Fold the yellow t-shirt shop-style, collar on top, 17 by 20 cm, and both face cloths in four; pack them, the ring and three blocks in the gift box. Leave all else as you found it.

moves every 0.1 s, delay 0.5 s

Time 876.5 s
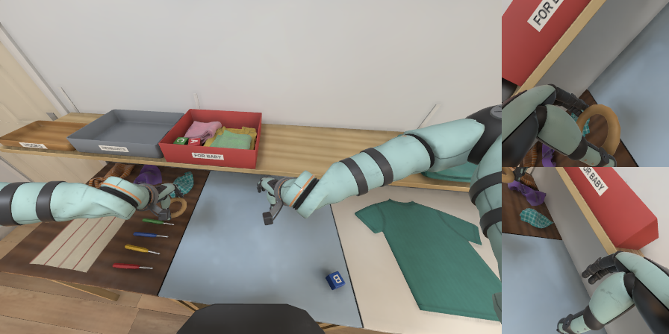C543 R514610324495599512460487591062t513502605i518576605m503577605e593537300 L439610324500600503490503401068t513503605i517422607m503423605e374542265 E500540

R525525491500501498500 L497463504501500500500
R525524490500501498500 L498463504
R526524490500502499500 L499465504501500500500
R526522489500502499500e515512487 L500468504
R526520487 L500472505501499500500
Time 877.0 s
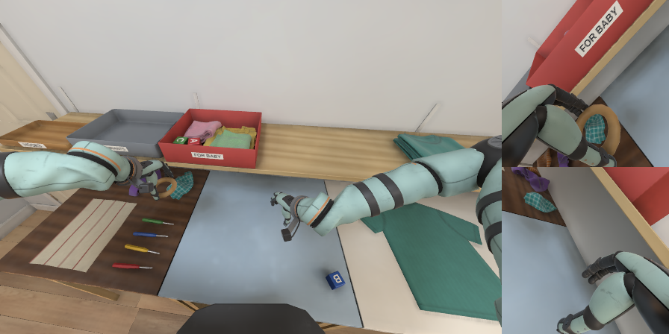C543 R526624321496599511461488591062t513502605i518576605m503577605e603547295 L436590328501600506490506401068t513503605i517422607m503423605e373533259 E500540

R526518486500501498500 L501476509
R527516484500502498500 L503479513501500500500
R529515481500502499500 L505481518
R529514477500502499500e517504479 L507482522e511495520
R528512476500502498500 L509484526e514494523
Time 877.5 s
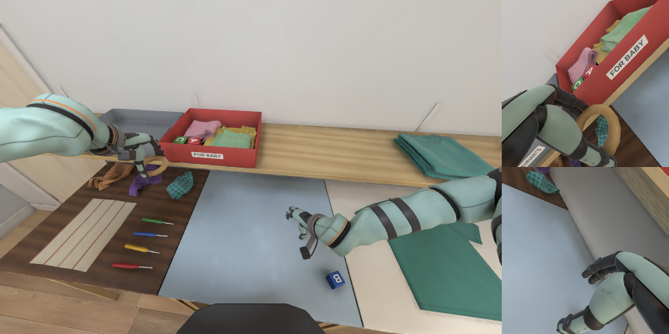C543 R539636317498599511463489592062t513502605i518576605m503577605e610554290 L435574331501600507490507401068t513503605i517422607m503423605e374529257 E500540

R526511476500502498500 L509487529
R522509478500502499500 L508491530
R518507481500502499500 L507495530500500500500
R515507482 L506498530500500499500
R514506483500501498500 L505500531500500499500
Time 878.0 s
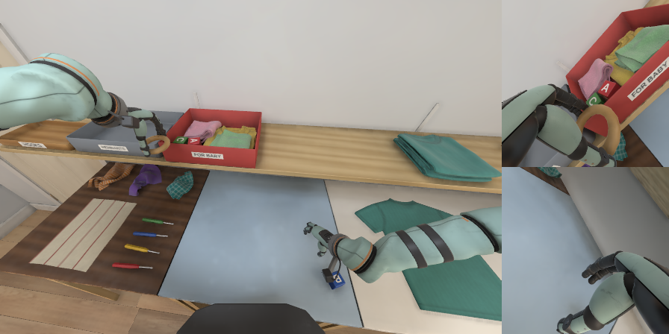C543 R556646305502599511466490593062t513502605i518576605m503577605e621558277 L438563342501600508490508401068t513503605i517422607m503423605e379525266 E500540

R513505485 L505501532499500499500
R512505486 L506502533499500499500
R510505486500500499500e503500494 L506504534500500499500
R509504487 L505505534500500499500
R507502489500501499500 L504507534500499499500
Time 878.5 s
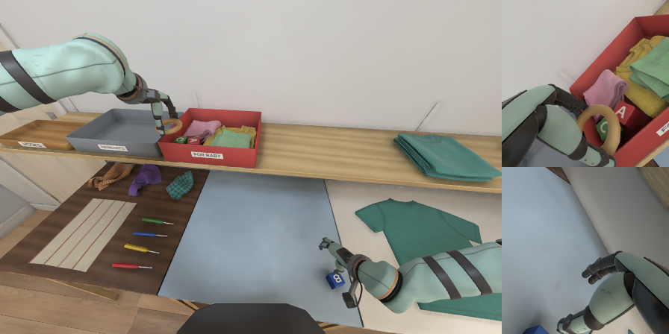C543 R566651295505599511468491594062t513502605i518576605m503577605e627560267 L442561360502600506490506401068t513503605i517422607m503423605e387526280 E500540

R505501491 L504508531500499499500
R502500493 L503508524500500499500
R500499495 L501506517
R500499497501500499500 L500503508
hold
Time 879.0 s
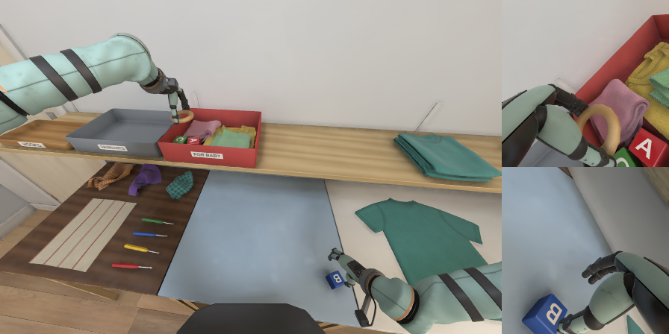C543 R571653289506599511468491594062t513502605i518576605m503577605e629560263 L444563377504600503490503401068t513503605i517422607m503423605e397529290 E500540

R499498499500500500500
R499498499
L499499499
R500499499
hold
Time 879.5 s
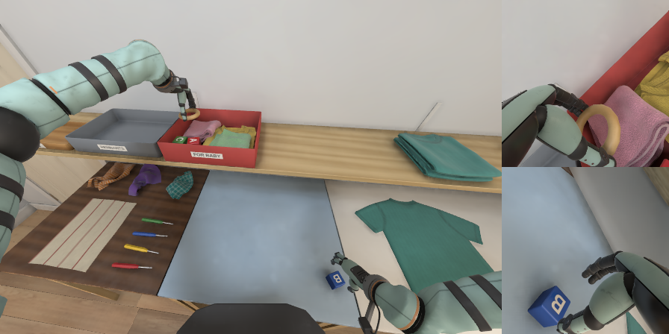C543 R572654286507599512469491595062t513502605i518576605m503577605e629560261 L446566387505600502490503401068t513503605i517422607m503423605e406534297 E500540

R499499499
R498499500 L498499499
hold
hold
hold
R499501499 L500500500
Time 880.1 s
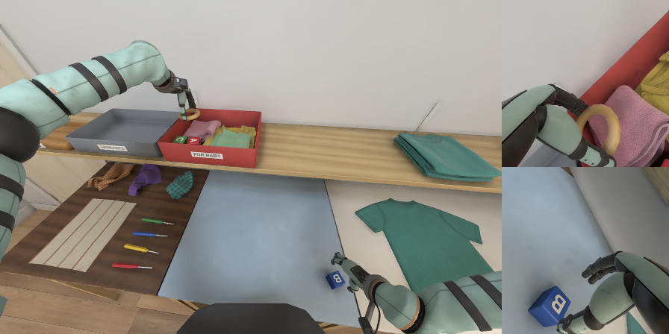C543 R572654286507599512469491595062t513502605i518576605m503577605e629560261 L446567387505600503490503401068t513503605i517422607m503423605e406534297 E500540

R500504499 L500502502499500499500
R500506499 L501505504
R500508499499501500500 L501508506
R500510499 L501510507500500499500
R500510498499501499500 L501510506
R500510498 L501511504500500499500
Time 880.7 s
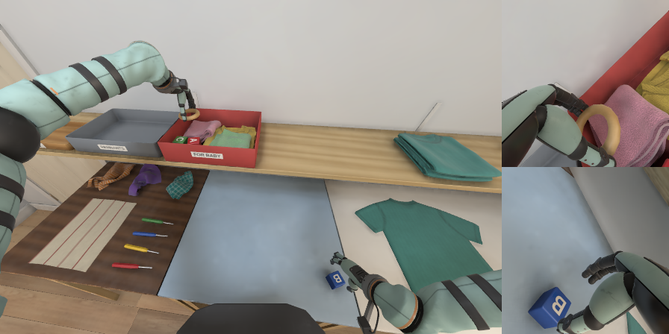C543 R572655287507599512469491595062t513502605i518576605m503577605e629561261 L446567388505600502490503401068t513503605i517422607m503423605e407534298 E500540

R500510499e495508507 L500512503499500499500
R499510499499500500500 L500512503
R499509499 L501512503
R500508499 L500512502500500501500
R500507499 L500511500
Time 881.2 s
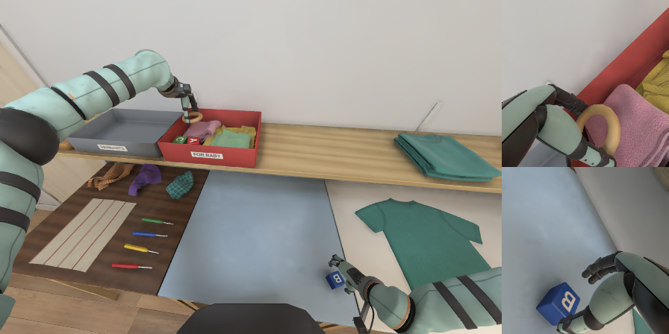C543 R572660286508599510470493595062t513502605i518576605m503577605e628566263 L447573391507600501490502401068t513503605i517422607m503423605e410538300 E500540

R499505499 L500508499500500500500
R499503499499500500500 L500505499
hold
L499499499499500500500
hold
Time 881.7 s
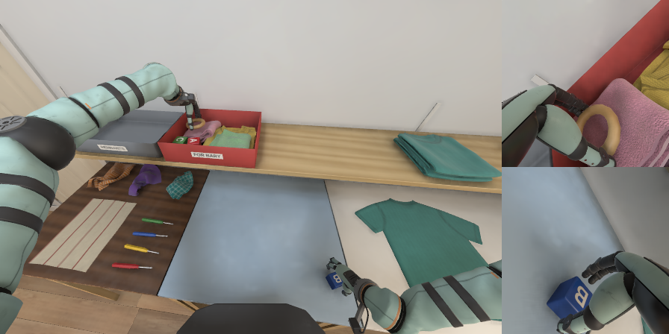C543 R572666286508599509470494595062t513502605i518576605m503577605e626570265 L447580394507600500490501401068t513503605i517422607m503423605e413542302 E500540

hold
Rt500501500i500497500m500497500 L499499498t500486502i501505501m500511500
Rt500504500i500495500m500495500 L499500498t500485502i501506501
Ri500495500m500495500 L499501498
Ri500495500m500495500 Lt500480502i499505501m500508499
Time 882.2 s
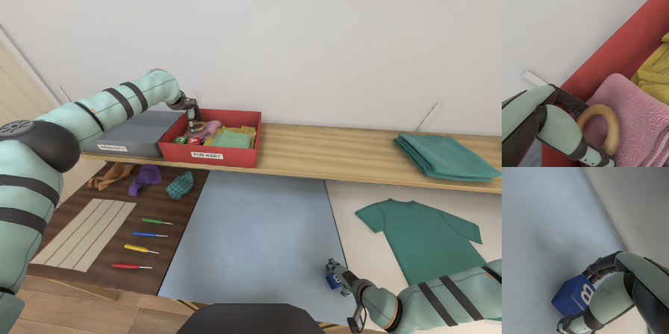C543 R572668286508599508470495595062t513502605i518576605m503577605e626571265 L447583394507600499490499401068t513503605i517422607m503423605e413543303 E500540

Rt500503500i500495500m500495500
Rt500504500i500495500m500495500
Ri500495500m500495500
Rt500503500i500495500m500495500
Rt500504500i500495500m500495500
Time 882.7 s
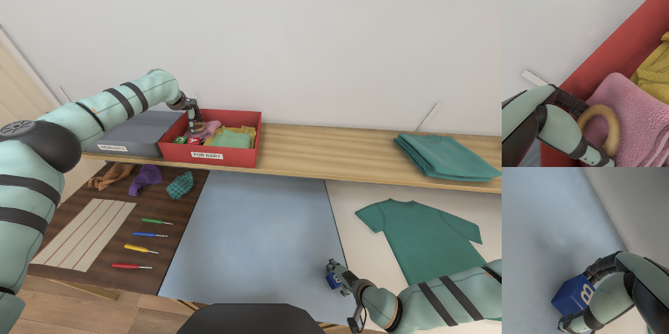C543 R572668286508599508470495595055t513505605i518572605m503572605e626571265 L447583394507600499490499401067t513503605i518423608m503424606e413543302 E500540

Rt500504500i500495500m500495500
Rt500504500i500495500m500495500
Rt500504500i500495500m500495500
Rt500501500i500499500m501500500
Rt500509499i500496499m500499499
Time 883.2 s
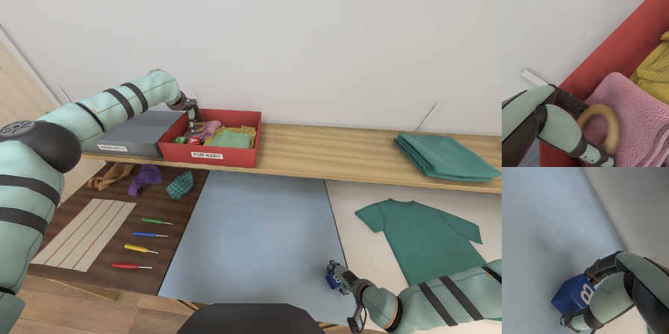C543 R572668286508599508470495595044t513509605i518565605m503565605e626571265 L447583394507600499490499401067t513502606i517421607m503422606e413543302 E500540

Rt501517498i500492498m500497499
Rt501521496i499488497m500494498
Rt501519496 Lt500482501
Rt501520496i499486497m500491498 Lt500489501i500502500m501505499
Lt499500500i500495499m501496500
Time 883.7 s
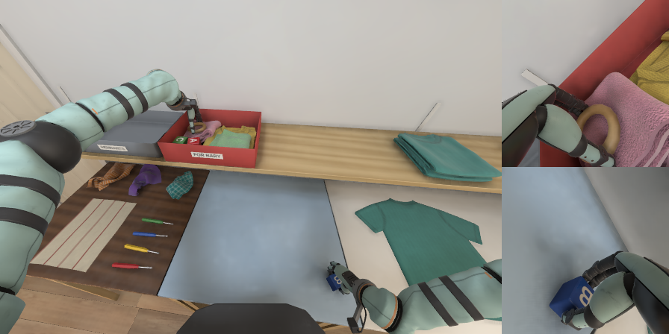C543 R572668286508599508470495595038t513510605i518561606m504561605e626571265 L447583394507600499490499401067t513502606i517421607m503422606e413543302 E500540

Lt500508498i500491497m501489500
Ri500486496 Lt500509498i501490497m500489500
Lm500491499
Lt500504499m500497499
Li500497499
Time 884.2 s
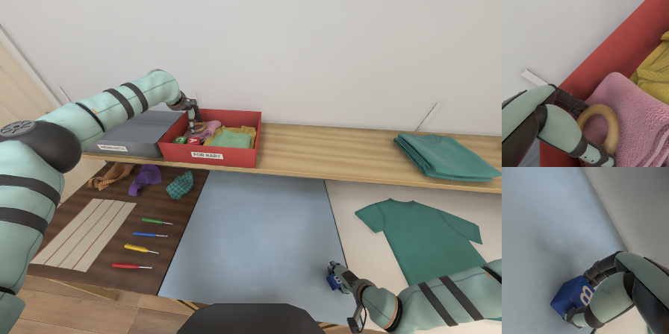C543 R572668286508599508470495595035t513513605i517560605m503561605e626571265 L447583394507600499490499401068t513502606i517421607m503422605e413543302 E500540

hold
hold
hold
hold
R500492499 L500492498
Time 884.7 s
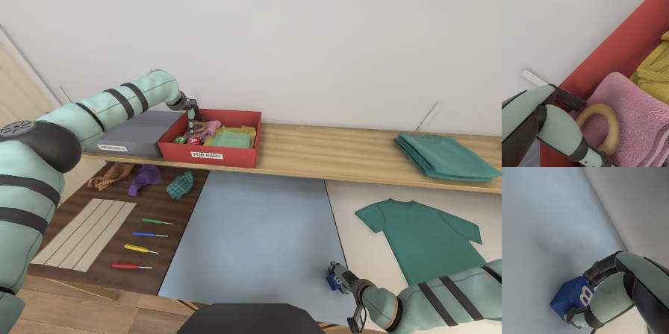C543 R572668286508599508470495595035t513513605i518559605m503560605e626571265 L447583394507600499490499401080t513511603i518413605m504411605e413543302 E500540

R499484500501499500500 L500484498
R498478501502497500500 L499477498501500500500
R496474503502495500500e504480499 L499473498e504486498
R492474509502491501500e500478505 L498474496502500501500
R487476516502488501500e499479507 L498477495503500501500
R482479522502486502500e496483510 L497480495503500501500
R479480526502485502500e493483515 L495482494502500502500
R478480526502485502500 L494485492502500501500
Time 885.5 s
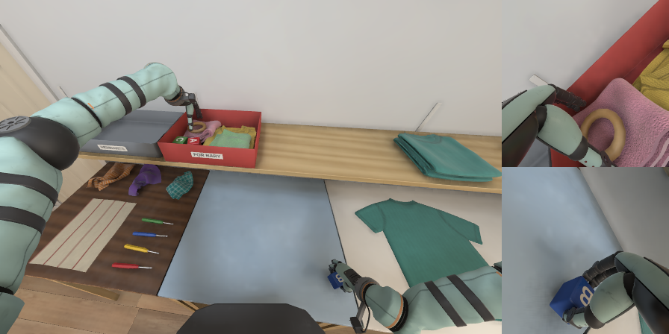C543 R572661287508599510467493594035t513513605i518559605m503560605e628564264 L447576394507600499490500401080t513511603i518413605m504411605e414539302 E500540

R477480524501486502500 L493486490503500501500
R477480522501487502500 L492487485
R477479521501487502500 L490487481502500501500
R476479521501487502500 L488488478502500501500
R475480521501487502500e484485520 L486490477501501501500
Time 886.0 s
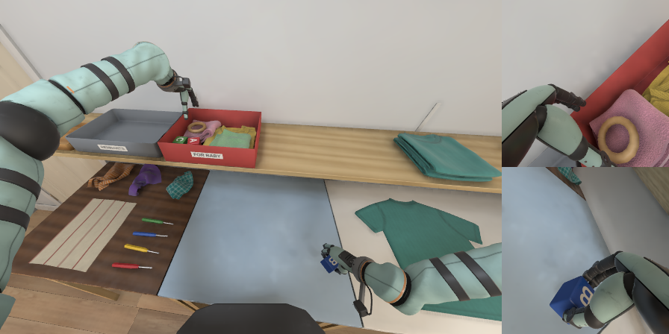C543 R563650298502599515446489583035t513512605i518559605m503560605e625554270 L446566392504600504490504401080t513511603i518413605m504411605e410534299 E500540

R475480519501487502500e484484519 L485492475501501501500
R476479516501488502500e485485516 L486494475501500501500
R476477513501489502500 L487495476501500500500
R475476510501490501500 L488497476501500500500
R475475509501491501500 L489498476
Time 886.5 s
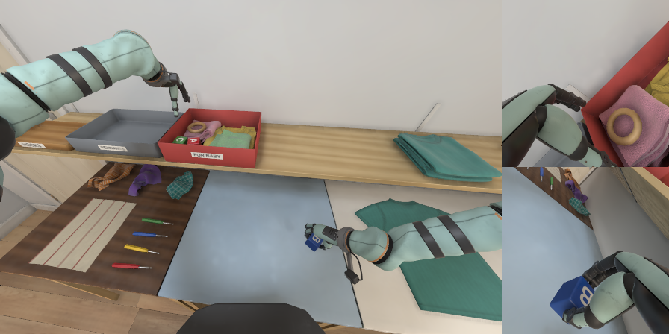C543 R550639311495599516427485567035t513512605i518559605m503560605e619546279 L440560383502600509490509401080t513511603i518413605m504411605e399530291 E500540

R475474508500492501500 L489499476500500500500
R475473508500493501500 L489499476
R476472507501493500500 L490498476501500499500
R477471506501492500500 L491498476
R477470506500492501500 L490499477500500500500
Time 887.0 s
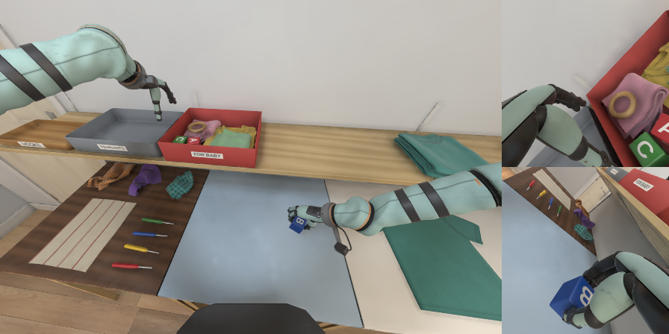C543 R536627319489598515415482549035t513512605i518559605m503560605e610536286 L433557370501599512489512401080t513511603i518413605m504411605e387528280 E500540

R478470505500493501500 L491499478500500500500
R480469505500493501500 L493499479
R482468504501494501500 L494499479501500500500
R484467503501495501500 L494500480
R485465502500496501500 L494503480
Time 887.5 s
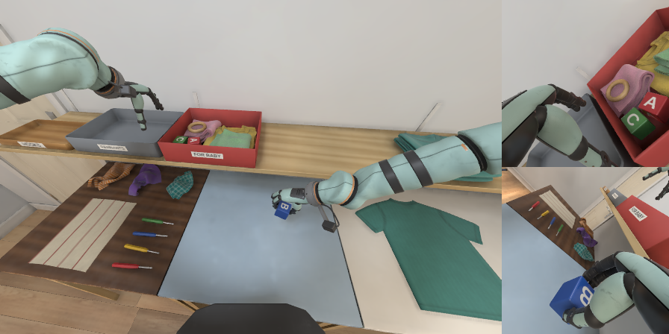C543 R523613323486598514408481536035t513512605i518559605m503560605e600523291 L428557358502599514489514402080t513511603i518413605m504411605e379528268 E500540

R485463502500496500500 L495505480500500500500
R486463502500495500500 L495505481501500500500
R486464502500495501500 L495506482
R486466503500496501500e490487495 L496507483
R486468504500496501500 L497508485501501500500
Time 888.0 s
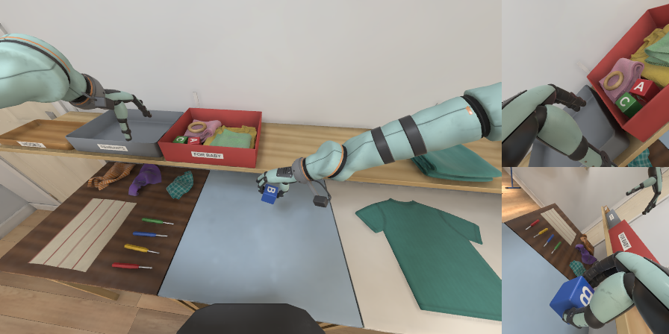C543 R512596326483598513405480525035t513512605i518559605m503560605e592511289 L424558347502599516490516402080t513511603i518413605m504411605e374527257 E500540

R486471506501496501500 L497509486
R486474509501497500500 L497510487500500500500
R486476516501497500500 L498512488
R486477523501497500500 L498514489
R487479526501498501500 L498515490
